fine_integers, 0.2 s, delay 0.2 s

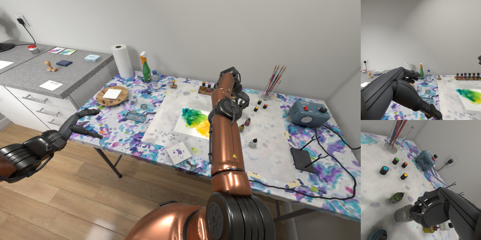R 436 -652 89, 0 -1 -100, -75 -67 1, 14, tips 14 26 104, 20 52 104, 3 52 105, -8 36 47. L 479 57 284, 7 -79 -60, -92 18 -35, 81, tips 13 10 103, 18 -89 104, 3 -89 105, -11 -90 102. Camera 48 -36 678, 58 -32 -75, -48 -88 0
43621,-65159,8859,28602,-12802,37,1378,1377,2558,10398,2012,5182,10449,338,5211,10512,-838,3587,4686,47910,5695,28375,14091,-20383,10765,8060,1259,1026,10333,1775,-8897,10428,332,-8946,10526,-1057,-9014,10208

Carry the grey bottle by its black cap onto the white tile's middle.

43741,-65096,10537,28662,-12903,23,11,1481,3928,9984,1912,4478,10275,444,4327,10228,-835,3543,4720,47974,5550,28351,14097,-20382,10755,8060,1259,1026,10333,1776,-8897,10428,332,-8946,10526,-1057,-9014,10208
